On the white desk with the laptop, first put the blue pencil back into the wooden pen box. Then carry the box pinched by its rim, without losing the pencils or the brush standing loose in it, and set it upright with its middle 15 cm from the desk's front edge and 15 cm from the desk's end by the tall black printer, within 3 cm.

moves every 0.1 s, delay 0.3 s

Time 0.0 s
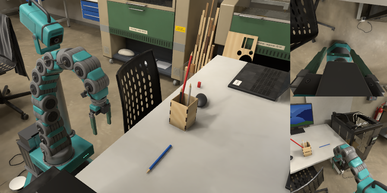C533 R450684464500600500441500419080e401613498

hold
R499497499
R499491499e500492500
R500484500e500483500
R500478500e500478500
R499474499e500477500
R499475499e500478500
R499477500e500479500
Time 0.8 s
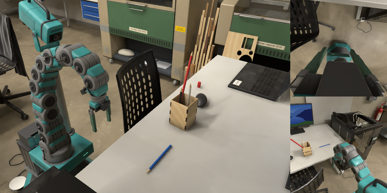C533 R450677464500600500441500419080e401607498

R499479500e500480500
R500481499e500480500
R500480499e501479500
R499482500e500480501
R499488500e500485501
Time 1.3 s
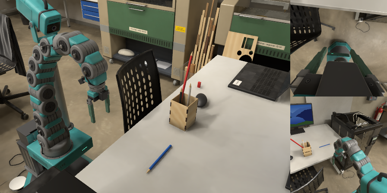C533 R450664464500600500441500419080e401595498

Re500493501
hold
hold
hold
hold
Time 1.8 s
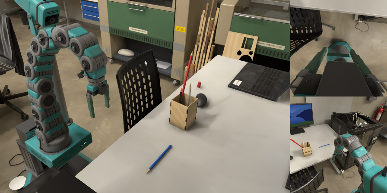C533 R450660464500600500441500419080e401589498

R502499496501503499500
R505499493503507499460
R510500488505512499460
R515500483507517498460
R519500478509522497460
R522500475510524496466
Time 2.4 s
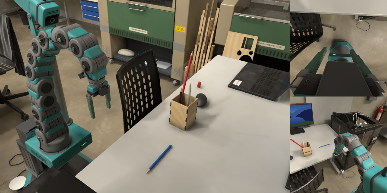C533 R453659461501600504433504426075e404589493

R523502473511525496500
R524501473511526496500
R525502472512526497500
R526503471512526497500
R527504469512526497500
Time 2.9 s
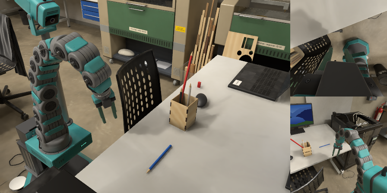C533 R465660447512597520408519465032e411592471

R527503469513525497500
R528505468514525498500
R529505467513525499500
R530507466513525499500
R530507465514525499500
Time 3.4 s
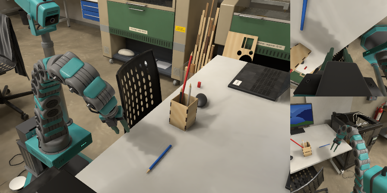C533 R480662430528590534404523516032e416601447

R529509464514525500500
R529509464514524501500
R526508467513522501500
R522507471511519501500
R516504480507513500500
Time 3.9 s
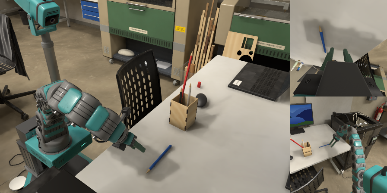C533 R497666410543581540422511562032e424616424

R511502488504508500500
R505500495502505500500
hold
hold
hold
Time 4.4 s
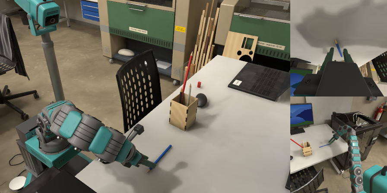C533 R504669400550577540438500578032e429627415

R500499500
hold
hold
R499498501
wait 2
R500499500
hold
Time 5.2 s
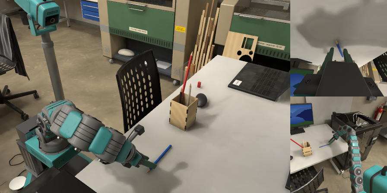C533 R504669400550577540438500579032e428626415

R500501499
R501503498
R501506497
R501509498
R500508499
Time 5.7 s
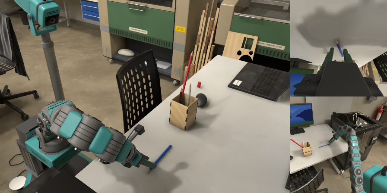C533 R505670400550577540438500579032e429627415

R500505499
R499502500
R499501501
hold
hold
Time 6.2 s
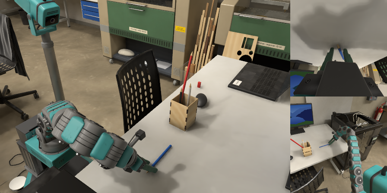C533 R505674399551577540438500579032e429628414

R499499500500500500468
hold
hold
hold
hold
hold
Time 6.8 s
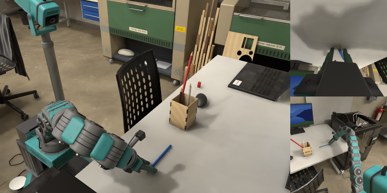C533 R505674399551577540438500579021e429628414

hold
hold
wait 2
R500496501499499499500
R500492502498498498500
R501487505494496496500
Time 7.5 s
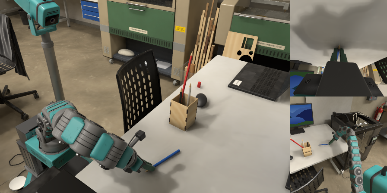C533 R505674399551577540438500579008e429628414

R502482507490493494500
R503478510486490491500
R505475512482488489500
R505472514480487488500
R505472514479486487500
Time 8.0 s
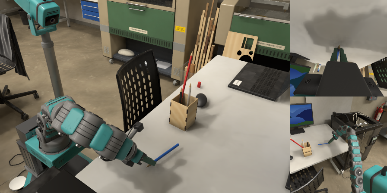C533 R507667402554577534431517570008e427621420

R505472514479486487500
R505472514479486488500
R505470514479485488500
R505470515479485488500
R505469515479485488500
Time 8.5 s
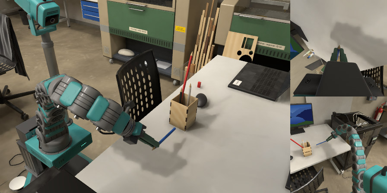C533 R510652409565574520425556536008e420607436

R505469514480485489500
R504469514480485489500
R505470515479485488500
R506470515479484489500
R506470515480484489500
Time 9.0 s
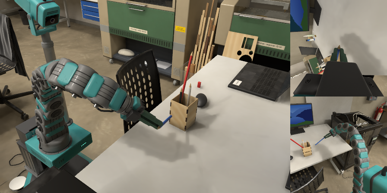C533 R513635417575565513436576489008e414600447

R506470515480484489500
R506471516480484489500
R507472516480484489500
R508474516480484488500
R509477516479483488500
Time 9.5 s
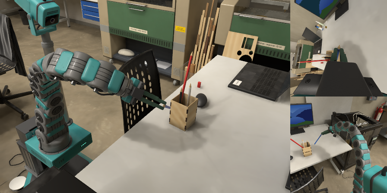C533 R517620426583554515463573443008e411597451

R509478516480483489500
R510480516480484489500
R511482517480484489500
R511487519480483489500
R512490518481483489500
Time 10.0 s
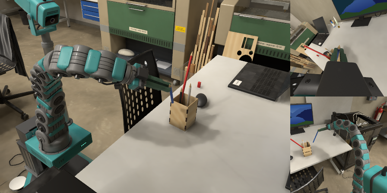C533 R522607434587543523499548412008e413598451

R512492516483485490500
R511495513485488491500
R507497510489491493500
R503497507494494496500
R501498503497497498500
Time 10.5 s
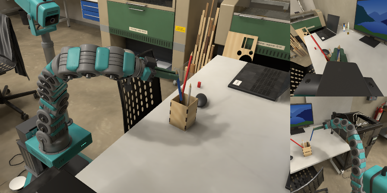C533 R529603443586537535532513406008e421601449

hold
hold
hold
hold
hold
R498499499
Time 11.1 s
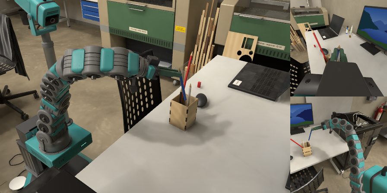C533 R530603445586536537538506408008e423602449

R497499499
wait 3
R500502500
R501507501501500501500
R503514503501500502500
R505521504501501503500
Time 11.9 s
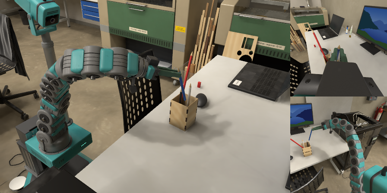C533 R530603445586536537538506408008e423602449

R507529506501501504500
R508534507501500505500
R512545509501499507500
R515548509500499508500
R515548510500499508500
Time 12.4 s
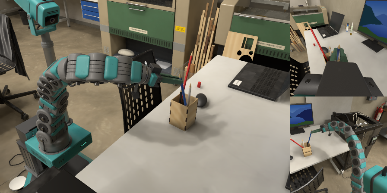C533 R533614447585537537536510407009e422603450

R513542508500500507500
R506527505
R502519505500500502500
R500512504
R500506501500500500516
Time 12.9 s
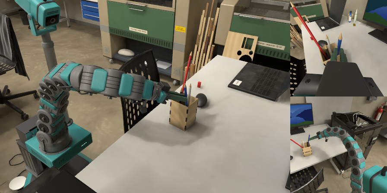C533 R540635452581545538536514408008e427608451

hold
hold
hold
hold
hold
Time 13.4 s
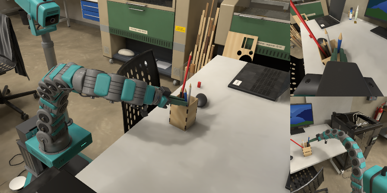C533 R540639453580545538536515408008e428609451

hold
hold
hold
R496496498
R493494497500500500493
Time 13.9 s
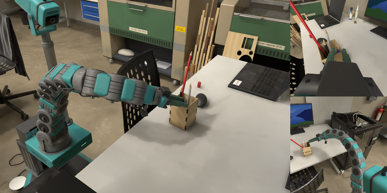C533 R540639453580545538536515408024e428609451

R489492498499498500500
R486492499498495501500
R485494502496491502500
R485498507494488503500
R487501512493485503500
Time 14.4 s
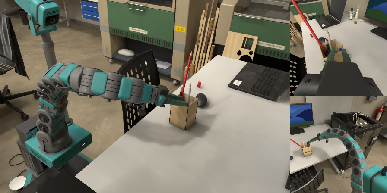C533 R536636452579547540538514409020e425607450

R488501514492483502500
R489502515492483502500
R490502514492483502500
R492503514493484503500
R493501513495486503500
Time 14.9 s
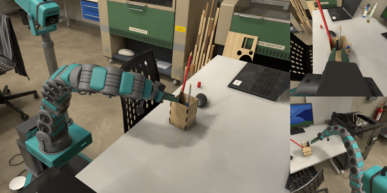C533 R530637457564556552561504421017e431608448

R495501510497489502500e518508494
R497501506498493501500e513506495
R497499502
hold
R498500500500499500500
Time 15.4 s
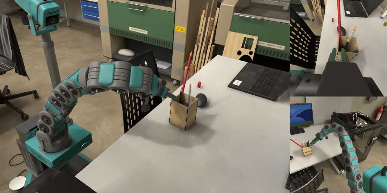C533 R527638462550564559576500435017e440612446

hold
hold
R500501502
R502502504
R505505506
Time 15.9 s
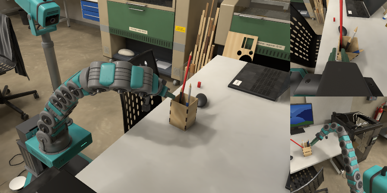C533 R527638463549564559577499436017e441612446

R507507508
R508510510500501500500
R508511512
R507511511
R507508508
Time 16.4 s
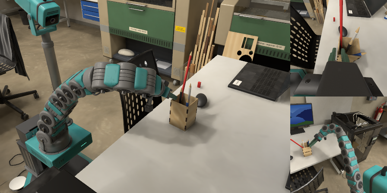C533 R530642467549564559577500436017e442612449

R504505506
R502503505
hold
hold
R499499500500500500483
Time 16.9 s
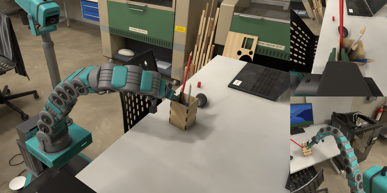C533 R534647471549564559577500436017e444612452

hold
hold
hold
hold
hold
hold
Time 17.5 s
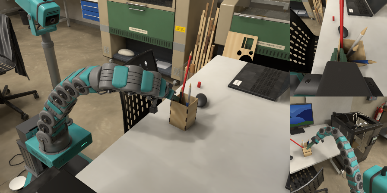C533 R534647471549564559577500436004e444612452

R498498499
R498496499
R497493497
R495490494500501499500
R491489489500503499500
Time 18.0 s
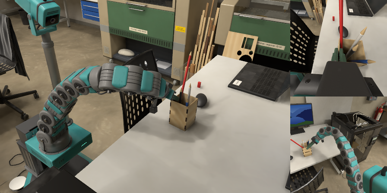C533 R534647471549564559577500436004e444612452

R487488485500504500500
R483489479500506500500
R480490474500507500500
R476492470500508500500
R475495466500509500500
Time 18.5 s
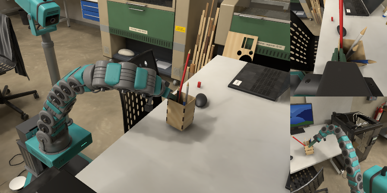C533 R529642464553564556572500431004e438609450

R473496464499510499500
R472498463499510500500
R471499463500510500500
R471498462500510500500
R471498463500510500500
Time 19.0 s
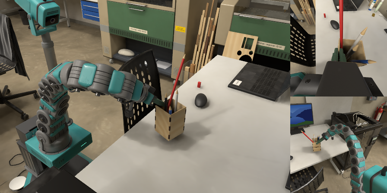C533 R515640446562564546559500420004e421604446

R473500463499510500500
R473499463499510500500
R472498463500510500500
R472499464500510500500
R474501466499509500500
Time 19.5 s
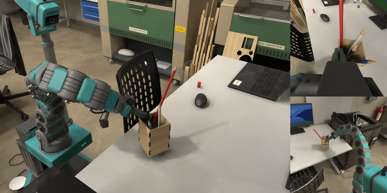C533 R501640425570564533543500410004e406603441

R475502469499509500500
R477504471500508500500
R480505474500507500500
R484507478500506500500
R487507484500505500500
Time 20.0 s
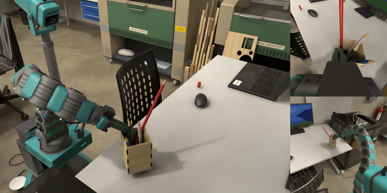C533 R487641407574564521527500404004e394603437

R491507488500504500500
R494506492
R495505496499501501500
R497504499
R499503501
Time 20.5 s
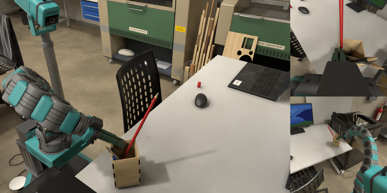C533 R481645398576564515519500402004e389605435

hold
R499500500
hold
hold
R500499501500501500500
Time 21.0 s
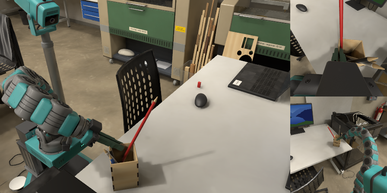C533 R480647398575564514518500402004e389605435

hold
hold
R499500500500500500512
hold
hold
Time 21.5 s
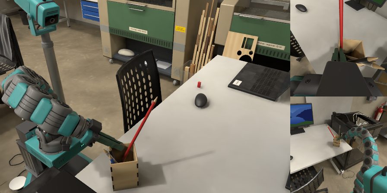C533 R480647398575564513518500402004e389605435

hold
hold
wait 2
R497496500
R493493499
R487489499
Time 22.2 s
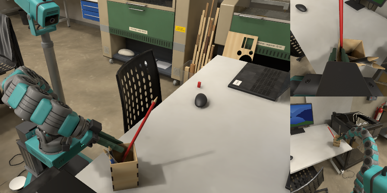C533 R480647398575564513518500402016e389605435

R482485498
R476480497
R473476495500500500540
R470474495500499500540
R469473495500499500540
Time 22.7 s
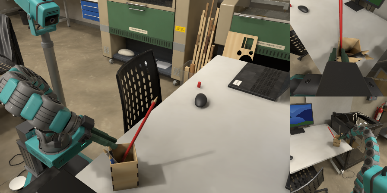C533 R472641396576564513517500402016e384603436

R471476496500500500540
R475479497500500500540
R482484497500500500540
R489490499501499501538
hold
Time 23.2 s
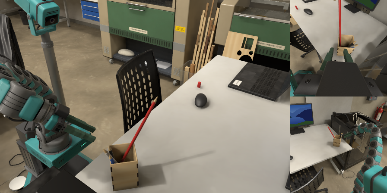C533 R457627393576564513517499402042e377601435

R499498502
hold
R499499501
hold
hold
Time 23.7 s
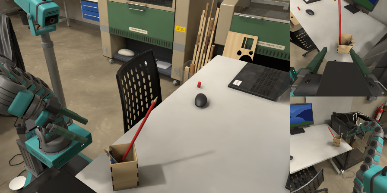C533 R454625393575565514518500402080e378602434

R500499502
hold
hold
R500499501
hold
hold
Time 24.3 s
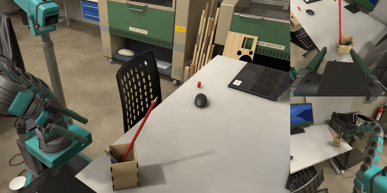C533 R454625393575565514518500402080e378602434

hold
hold
hold
hold
hold
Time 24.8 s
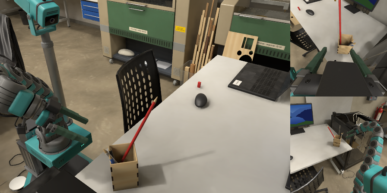C533 R454625393575564514518500402080e378602434

hold
hold
hold
hold
hold
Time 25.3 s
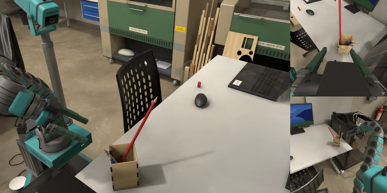C533 R454625393575565514518500402080e378602434

done
